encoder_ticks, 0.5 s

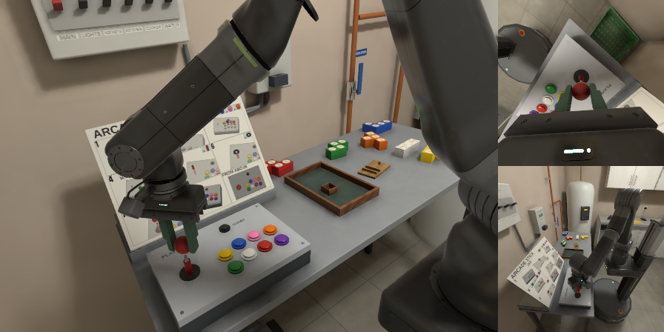R joints -53 42 84 0 55 -80, 419 373 933, 0 0 -100, 73 68 -1, 33. Torso joints 468. Base. Camera -24 470 1305, 77 -45 -46, -54 -84 -9
1441,2521,3000,2048,2674,1143,33,468,0,0,2048

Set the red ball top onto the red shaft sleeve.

1440,2526,3003,2047,2663,1145,23,468,0,0,2048
